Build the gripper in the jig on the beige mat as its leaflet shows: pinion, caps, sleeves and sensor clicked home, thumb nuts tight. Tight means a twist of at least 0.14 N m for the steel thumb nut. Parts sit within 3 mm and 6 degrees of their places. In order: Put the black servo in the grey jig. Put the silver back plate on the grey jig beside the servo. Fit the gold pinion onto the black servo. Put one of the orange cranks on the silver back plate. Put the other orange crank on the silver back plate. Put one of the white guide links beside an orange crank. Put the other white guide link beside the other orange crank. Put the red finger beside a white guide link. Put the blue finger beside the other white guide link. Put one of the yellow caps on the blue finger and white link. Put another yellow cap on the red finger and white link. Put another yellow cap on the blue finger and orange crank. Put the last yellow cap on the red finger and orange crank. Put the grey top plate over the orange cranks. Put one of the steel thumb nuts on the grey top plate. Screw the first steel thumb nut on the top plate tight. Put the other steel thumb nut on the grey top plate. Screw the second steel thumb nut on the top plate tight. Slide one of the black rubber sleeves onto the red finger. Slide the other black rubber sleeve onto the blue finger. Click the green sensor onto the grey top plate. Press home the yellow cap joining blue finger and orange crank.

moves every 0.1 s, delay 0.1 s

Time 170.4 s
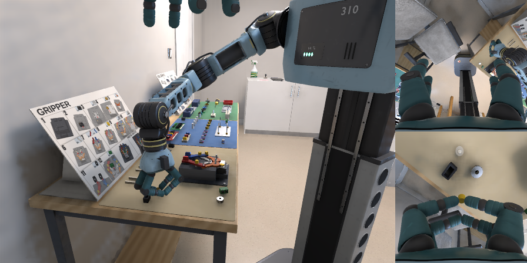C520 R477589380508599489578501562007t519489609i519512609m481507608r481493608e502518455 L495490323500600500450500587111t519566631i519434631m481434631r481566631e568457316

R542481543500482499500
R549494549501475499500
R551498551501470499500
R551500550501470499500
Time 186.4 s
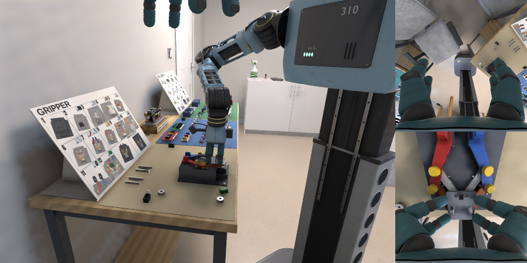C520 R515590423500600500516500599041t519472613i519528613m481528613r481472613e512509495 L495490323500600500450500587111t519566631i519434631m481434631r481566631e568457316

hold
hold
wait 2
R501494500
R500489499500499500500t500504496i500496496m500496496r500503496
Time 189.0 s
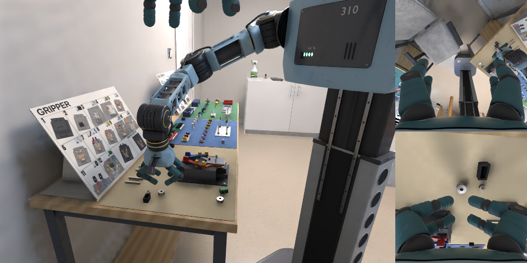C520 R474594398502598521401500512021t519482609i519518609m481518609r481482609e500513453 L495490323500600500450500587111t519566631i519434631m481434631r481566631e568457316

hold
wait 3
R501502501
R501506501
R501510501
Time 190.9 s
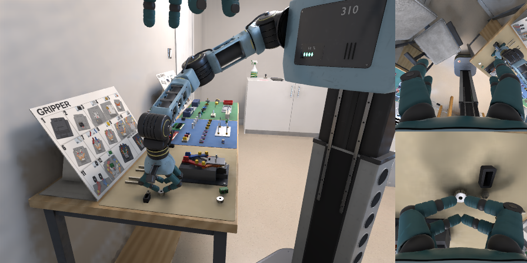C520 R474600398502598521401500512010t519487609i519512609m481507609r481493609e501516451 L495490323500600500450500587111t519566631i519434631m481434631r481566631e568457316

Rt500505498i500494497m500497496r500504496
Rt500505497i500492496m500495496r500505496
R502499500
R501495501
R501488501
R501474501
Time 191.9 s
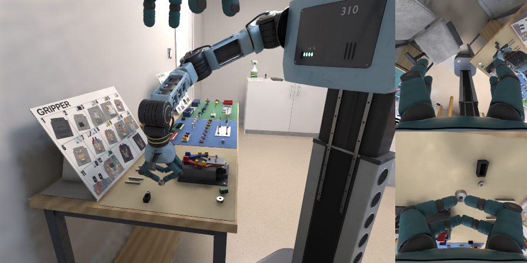C520 R475587399501598520400499507009t519487609i519513610m481506607r481494607e498509459 L495490323500600500450500587111t519566631i519434631m481434631r481566631e568457316

R547477531501458499500
R552492534502448499500
R551498533502442499500
R551500532501443499500
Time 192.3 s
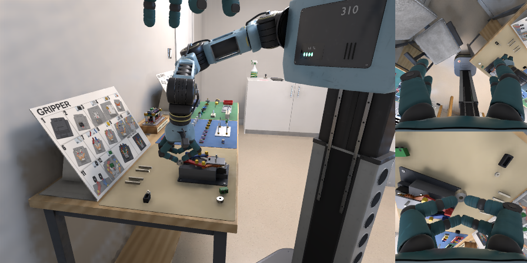C520 R488579407492598519406498467009t519487609i519513610m481506607r481494607e499506471 L495490323500600500450500587111t519566631i519434631m481434631r481566631e568457316

R551500532501449499500
R547501529501459499500
R539502524501468499500
R526506516501480499500
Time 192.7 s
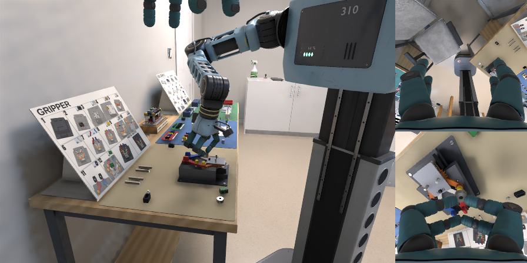C520 R505579419481598510446498416009t519487609i519513610m481506607r481494607e504502486 L495490323500600500450500587111t519566631i519434631m481434631r481566631e568457316

R515509509501489500500
hold
R503504501t500504498i500491494
R501501500500500499500
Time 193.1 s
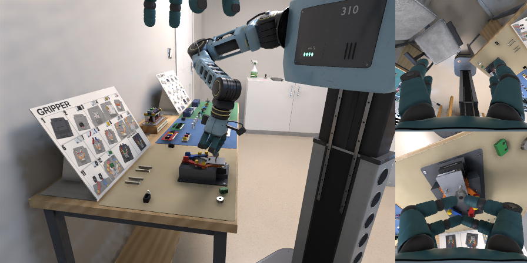C520 R510582422480598508458499409009t519487609i519513610m481506607r481494607e505503488 L495490323500600500450500587111t519566631i519434631m481434631r481566631e568457316

hold
hold
hold
R501499500
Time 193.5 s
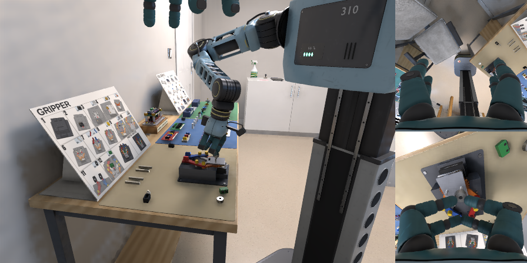C520 R510582422481598508458499409009t519487609i519512610m481506607r481494607e505503488 L495490323500600500450500587111t519566631i519434631m481434631r481566631e568457316

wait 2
R501501499498500500500
R500502499496500500500
R500503499
R501503500
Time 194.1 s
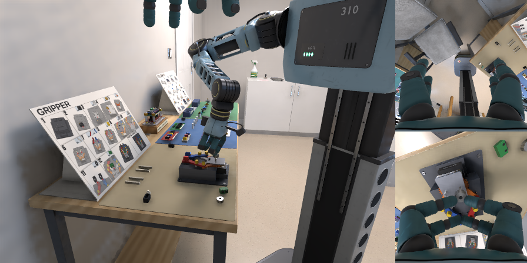C520 R510582422481598505458497409009t519487609i519512610m481506607r481494607e506503489 L495490323500600500450500587111t519566631i519434631m481434631r481566631e568457316

R501503500
R501503500
hold
hold
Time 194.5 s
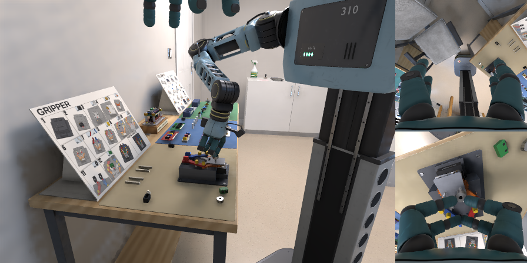C520 R510584421481598505458496409009t519487609i519512610m481506607r481494607e506503489 L495490323500600500450500587111t519566631i519434631m481434631r481566631e568457316

hold
R501501498500488501500
R501503496500477501500
R500504494500468500500
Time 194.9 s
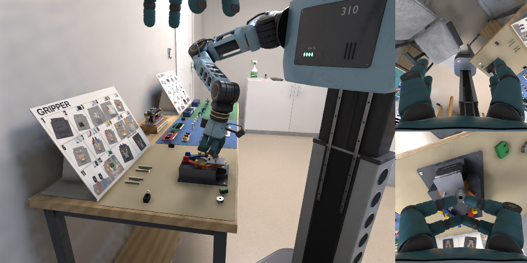C520 R510584421480598503468496405009t519487609i519512610m481506607r481494607e506503489 L495490323500600500450500587111t519566631i519434631m481434631r481566631e568457316

R500503494500468500500
R500502496500475500500
R501502497500483500500
hold
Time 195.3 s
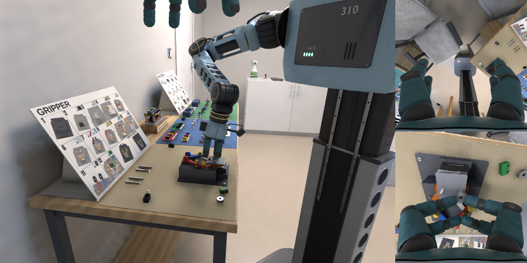C520 R510585419481598497497496400009t519487610i519512610m481506607r481494607e506502490 L495490323500600500450500587111t519566631i519434631m481434631r481566631e568457316

R502501499
hold
R501500500
hold
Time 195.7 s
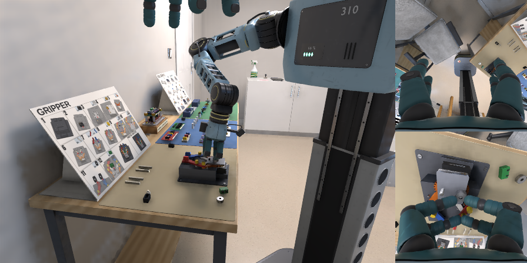C520 R510586419481598496502496400009t519487610i519512610m481506607r481494607e506502490 L495490323500600500450500587111t519566631i519434631m481434631r481566631e568457316

hold
hold
R501500500
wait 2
R501500503500512500500
R501500505500525500500
R503500508500545500500e498506493
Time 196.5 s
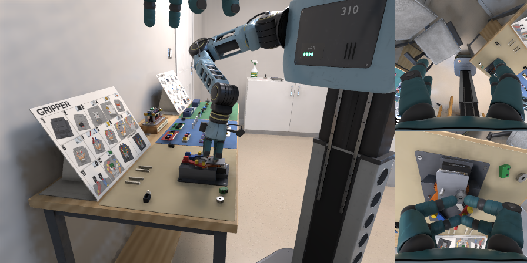C520 R510586419481598497496496400009t519487609i519512610m481506607r481494607e506502490 L495490323500600500450500587111t519566631i519434631m481434631r481566631e568457316

R504500510500559501500e497508491
R507500510500568501500
R508500509500572501500
R510500508499573500500
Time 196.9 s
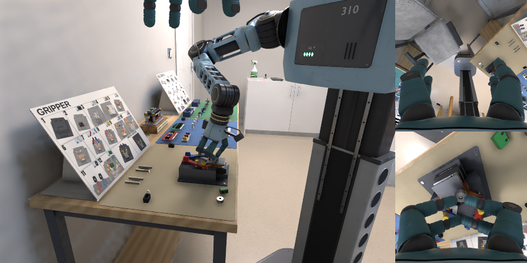C520 R511586423484598512426496432009t519487609i519512610m481506607r481494607e505505487 L495490323500600500450500587111t519566631i519434631m481434631r481566631e568457316

R512500506499573500500
R513500503499573500500
R513500501500572500500
R513500498500572500500i500491493
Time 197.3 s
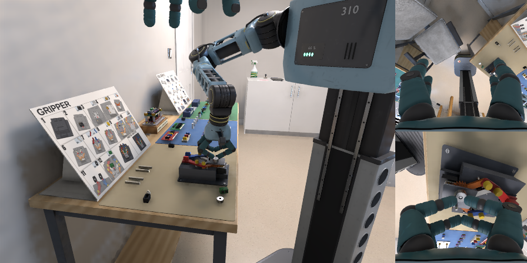C520 R515586425496598518400496501009t519487609i519512610m481506607r481494607e506508487 L495490323500600500450500587111t519566631i519434631m481434631r481566631e568457316

R512500496500572500500
R511500494500573500500
R509500492500573500500
R507500490500573500500e505499509
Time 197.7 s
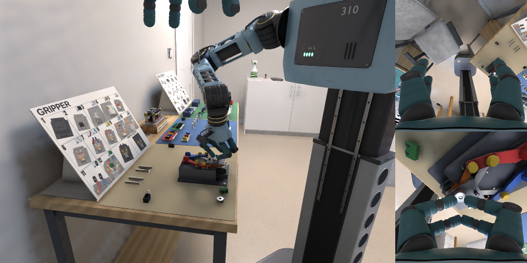C520 R519586423513598514443496582009t519487609i519512610m481506607r481494607e509511489 L495490323500600500450500587111t519566631i519434631m481434631r481566631e568457316

R505500489500573501500
R502500489499573501500
R500500489499573500500
R497500489499573500500
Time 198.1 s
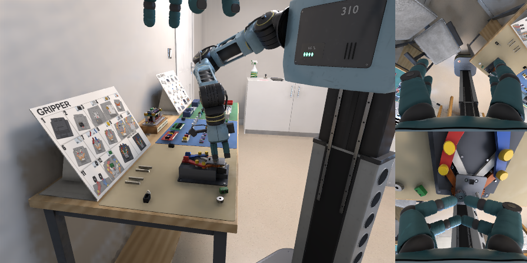C520 R520586418519598499525496597009t519487609i519512610m481506607r481494607e511510492 L495490323500600500450500587111t519566631i519434631m481434631r481566631e568457316

R495500490499573500500
R493500492499572500500
R491500494499573500500
R490500496499573500500
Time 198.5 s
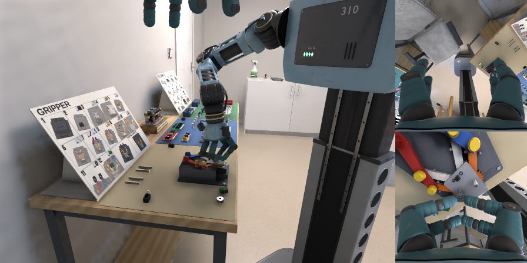C520 R518586415513598486584497554009t519487609i519512610m481506607r481494607e513510496 L495490323500600500450500587111t519566631i519434631m481434631r481566631e568457316

R489500498499573500500
R489500501499573500500e505502504
R490500503499570500500
R492500504500561500500
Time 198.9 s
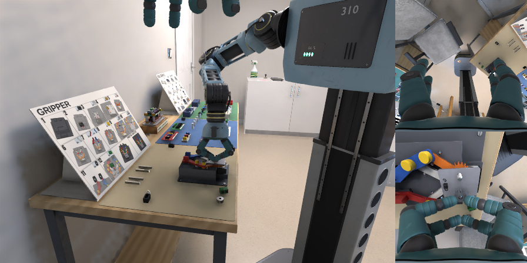C520 R513586414496598481592496462009t519487609i519512610m481506607r481494607e516511498 L495490323500600500450500587111t519566631i519434631m481434631r481566631e568457316

R495500504500547500500t500503498i500494494m500497498r500503498
R497499503500529501500t500501499i500498498m500499499r500501499
Rt500499500i500501500m500501500r500499500
Rt500496500i500503500m500503500r500497500
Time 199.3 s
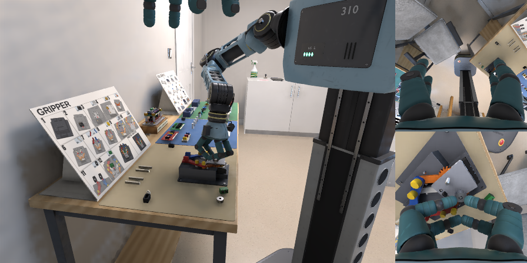C520 R511586416488598485568497426010t519487609i519512610m481507607r481493608e517513498 L495490323500600500450500587111t519566631i519434631m481434631r481566631e568457316

Rt500494500i500506500m500505500r500495500
Rt500497500m500509501r500491501
Rr500492501
Ri500501499r500494501
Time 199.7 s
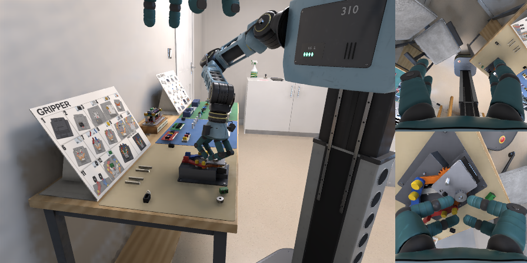C520 R511586416488598485567497426019t519482609i519517610m481513608r481487608e517513498 L495490323500600500450500587111t519566631i519434631m481434631r481566631e568457316

R502499500500498500500m500503501
R503499499501489502500
R504499497501477504500
R507499495501459504500
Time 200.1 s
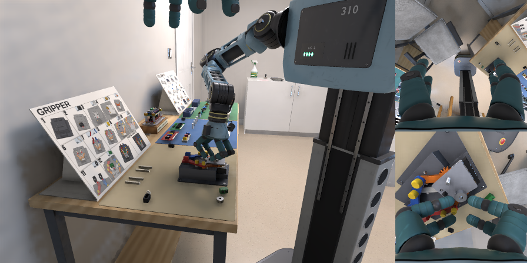C520 R512586415488598484575498434019t519483609i519517609m481517609r481483609e517513498 L495490323500600500450500587111t519566631i519434631m481434631r481566631e568457316

R509499495500445502500
R511499497500435501500
R512499499500432500500
R513499501500431500500
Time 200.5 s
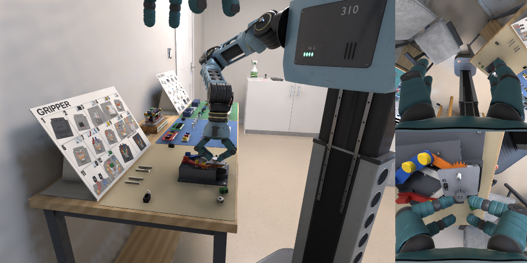C520 R515586414499598480600500497019t519483609i519517609m481517609r481483609e516510499 L495490323500600500450500587111t519566631i519434631m481434631r481566631e568457316

R513499502500431500500
R511500505500431500500e491497491
R510500507500431500500e490498490
R508499509500431500500
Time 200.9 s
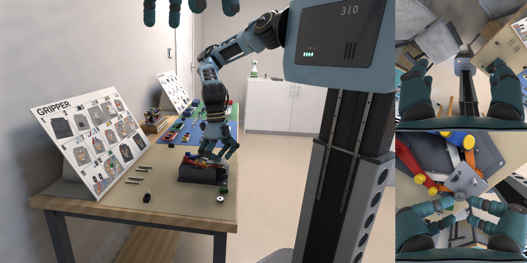C520 R519586416514598485571500570019t519483609i519517609m481517609r481483609e514509497 L495490323500600500450500587111t519566631i519434631m481434631r481566631e568457316

R507499510500431500500
R505499511501431500500
R503499511501431500500
R499499511500431501500
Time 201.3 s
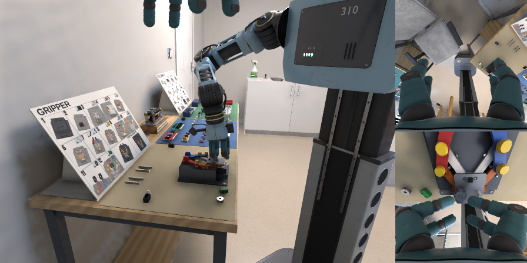C520 R521586420520598500498500600019t519483609i519517609m481517609r481483609e511509493 L495490323500600500450500587111t519566631i519434631m481434631r481566631e568457316

R498499511500431500500
R495500510500431500500
R493500509501431500500
R491500507501432501500e491497488
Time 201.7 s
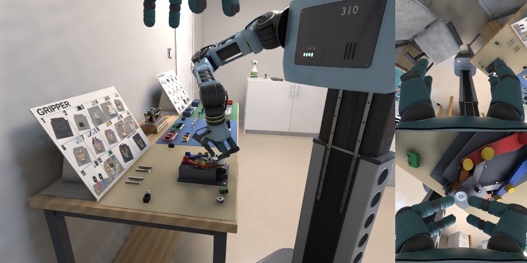C520 R519586423515598513433501574019t519483609i519517609m481517609r481483609e509510490 L495490323500600500450500587111t519566631i519434631m481434631r481566631e568457316

R490499505501432501500
R490499502500432501500
R490499500501431500500
R490499498501431500500
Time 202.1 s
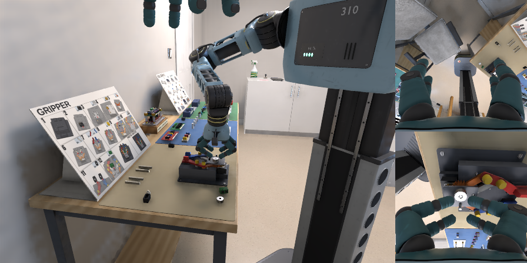C520 R515586425498598520400500493019t519483609i519517609m481517609r481483609e506508486 L495490323500600500450500587111t519566631i519434631m481434631r481566631e568457316

R490499496501431500500
R491499493500431500500
R493499492500433500500t500505500i500495500m500495500r500505500
R496500492500443500500
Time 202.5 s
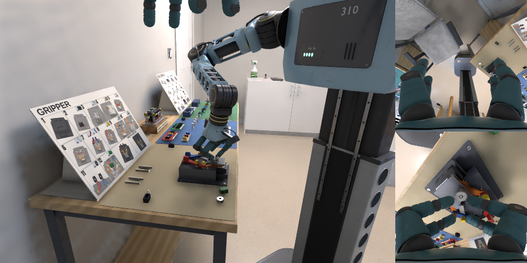C520 R511586423486598514429500429019t519483609i519517609m481517609r481483609e505506486 L495490323500600500450500587111t519566631i519434631m481434631r481566631e568457316

R498500494501456500500t500505500i500495500m500495500
R499501496500473500500t500502499i500498499m500498499r500502499
Rt500505496i500493495m500493495r500507495
R501501499t500507495i500490493m500490493r500510493
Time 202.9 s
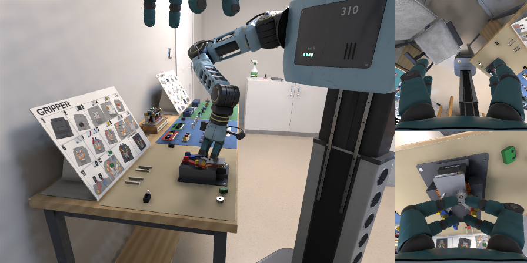C520 R510586421481598506471500404010t519488609i519513609m481512609r481488608e505504487 L495490323500600500450500587111t519566631i519434631m481434631r481566631e568457316

R501500500500502501500t500507495i500489492
R502500502500512501500r500505497
R503500504500526500500t500506496i500490493m500497499r500503499
R505500506500544500500i500491494m500498499r500502499
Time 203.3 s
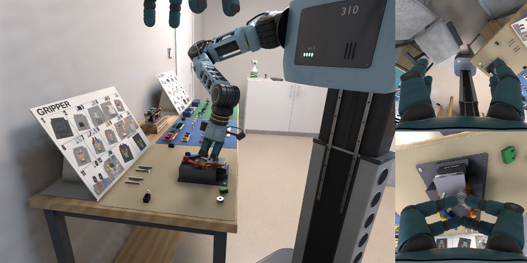C520 R510586421480598506466499406009t519488609i519513609m481506605r481494604e505504487 L495490323500600500450500587111t519566631i519434631m481434631r481566631e568457316

R508500508500559500500t500505496m500499499r500501499e499507493
R510500508500569500500i500492494m500499499r500501499
R512501507500573500500t500505497i500492495
R513500504500574500500
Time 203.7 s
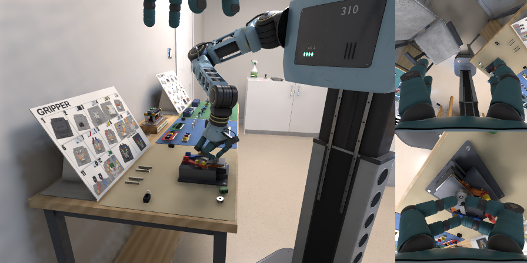C520 R513586424491598518409500458009t519488609i519513609m481506605r481493605e505507486 L495490323500600500450500587111t519566631i519434631m481434631r481566631e568457316

R513500502500573500500
R513501499500573500500
R513501497500573500500
R512501494500574500500
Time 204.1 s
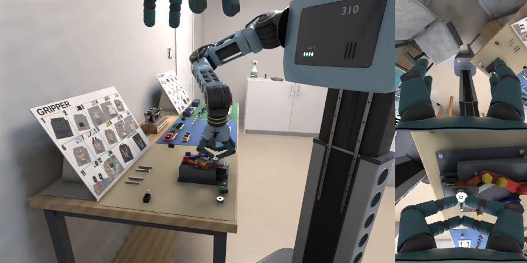C520 R517586424506598519405500531009t519488609i519513609m481506605r481493605e507509487 L495490323500600500450500587111t519566631i519434631m481434631r481566631e568457316

R510501492500574500500
R508501491500574500500
R506501490500573500500e507497512
R503501489499573500500
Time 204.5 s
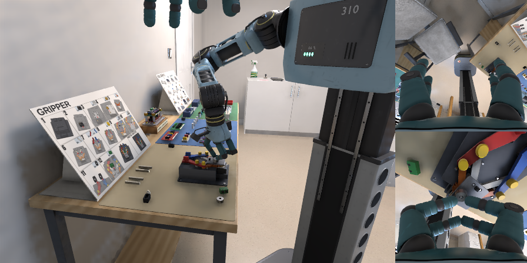C520 R520586421519598506472500596009t519487609i519513609m481506605r481493605e510510491 L495490323500600500450500587111t519566631i519434631m481434631r481566631e568457316

R500501489499574500500
R497501489499574500500
R495501490499574500500
R493501491499573500500
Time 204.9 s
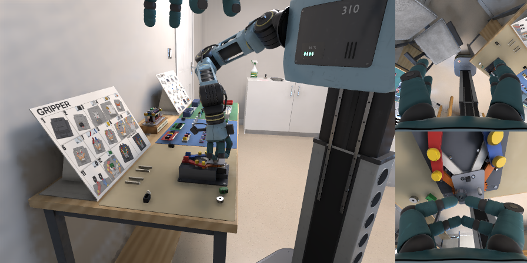C520 R520586416516598489555500583009t519487609i519513609m481506605r481493605e513509495 L495490323500600500450500587111t519566631i519434631m481434631r481566631e568457316

R491501493499573500500
R490501496499573500500
R489501498499574500500
R489501501499574500500e505506502
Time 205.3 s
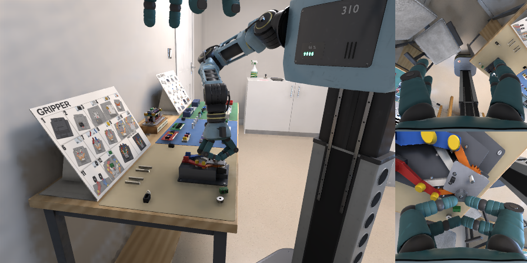C520 R516586414502598480599500512009t519487609i519513609m481506605r481493605e516510498 L495490323500600500450500587111t519566631i519434631m481434631r481566631e568457316

R489501503499574500500
R490501506499574500500
R491501507499572501500
R494501508499561501500
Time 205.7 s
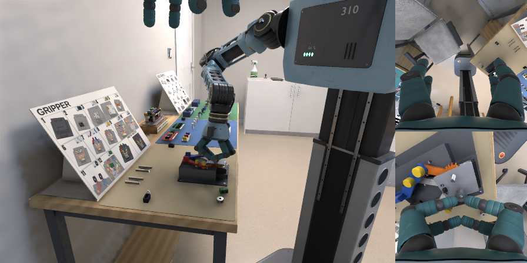C520 R511586415487598485574500432009t519487609i519513609m481506605r481493605e518514498 L495490323500600500450500587111t519566631i519434631m481434631r481566631e568457316

R496500507500548501500t500504498i500494497m500499500r500501500
R498500505500529501500t500501499i500498499m500499500
Rt500499500i500501500m500501500r500499500
R501499501t500496500i500503500m500503500r500497500
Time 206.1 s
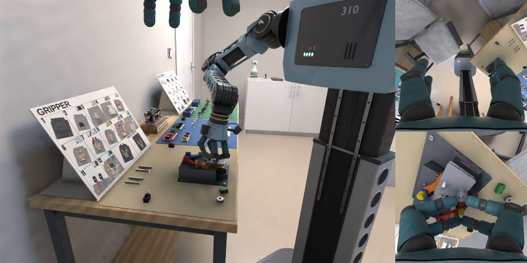C520 R510586417482598492539500408010t519487609i519513609m481507606r481493606e519517497 L495490323500600500450500587111t519566631i519434631m481434631r481566631e568457316

R501499500t500495500i500505500m500505500r500495500
Rt500497500i500504500m500506500r500494500
Ri500502500m500506502r500494502
Rm500505502r500495502
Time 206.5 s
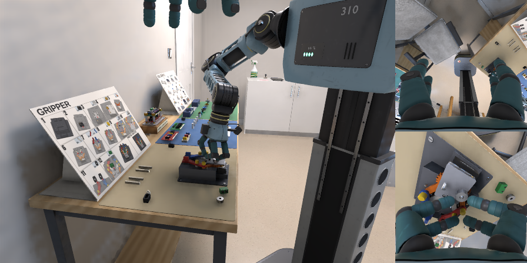C520 R510586418481598493538500407018t519483609i519517609m481513606r481487606e519517497 L495490323500600500450500587111t519566631i519434631m481434631r481566631e568457316

Rm500504502r500496502
Rm500503502r500497502
R502500499500494500500t500499500
R503499497500482500500
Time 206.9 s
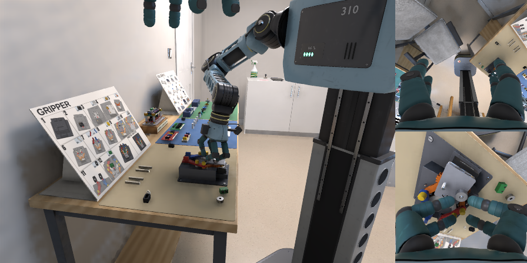C520 R510586417481598492538500408018t519483609i519517609m481516608r481484608e519517497 L495490323500600500450500587111t519566631i519434631m481434631r481566631e568457316

R504499495500465500500
R507499493500448500500e493484504
R509499493500435500500
R512499493500429500500
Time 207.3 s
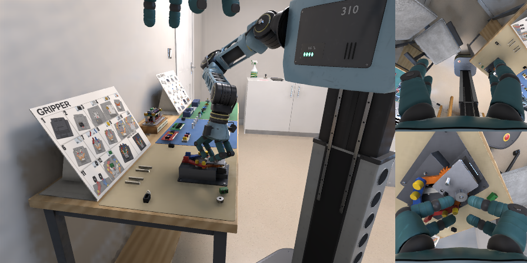C520 R511586415486598485573500432019t519482609i519517609m481517609r481483609e518515498 L495490323500600500450500587111t519566631i519434631m481434631r481566631e568457316

R513499496500427500500
R513500498500427500500
R513500502500427500500
R513499504500426500500
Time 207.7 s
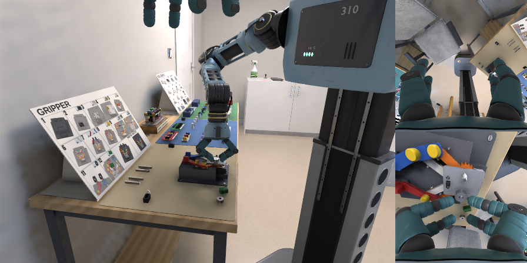C520 R516586414504598480598500521019t519482609i519517609m481517609r481483609e515509498 L495490323500600500450500587111t519566631i519434631m481434631r481566631e568457316

R512499506500426500500
R510499508500426500500
R508500510500427500500
R506500511501427500500e489502485
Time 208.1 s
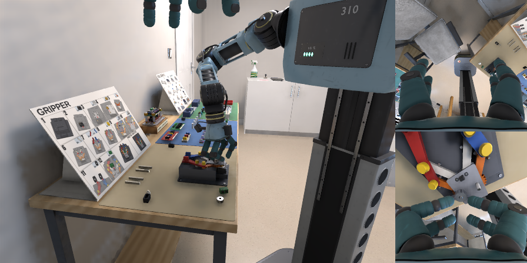C520 R520586416517598488557500582019t519482609i519517609m481517609r481483609e514509496 L495490323500600500450500587111t519566631i519434631m481434631r481566631e568457316

R504499511501426500500e488501484
R501499512501426500500
R498499512500426500500
R495500511500427500500
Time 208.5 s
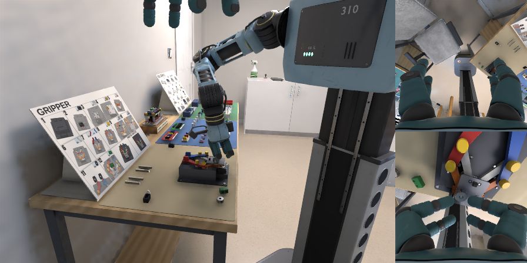C520 R520586421520598505474500596019t519482609i519517609m481517609r481483609e510509492 L495490323500600500450500587111t519566631i519434631m481434631r481566631e568457316

R493499509500427500500
R491499507501427500500
R490499505501427501500
R489500503501427501500
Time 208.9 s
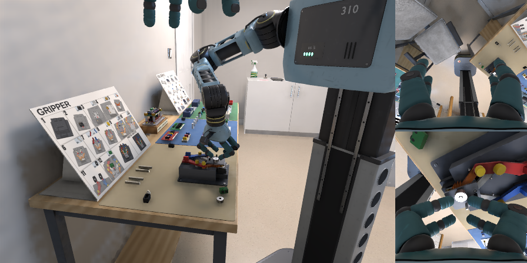C520 R517586424507598519406500533019t519482609i519517609m481517609r481483609e507509487 L495490323500600500450500587111t519566631i519434631m481434631r481566631e568457316

R489499500500427501500
R489499497500426500500
R490499495500426500500
R491499493501427500500e495489500
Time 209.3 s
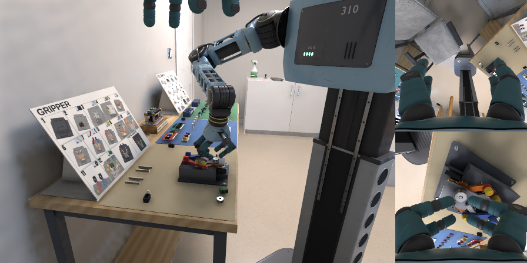C520 R513586424492598518409500459019t519482609i519517609m481517609r481483609e506508486 L495490323500600500450500587111t519566631i519434631m481434631r481566631e568457316

R493500492501433501500t500505500i500495500m500495500r500505500e496489501
R495500492500445501500
R498501494500462500500i500495500m500495500
R500501497500480500500i500498499m500498499r500502499
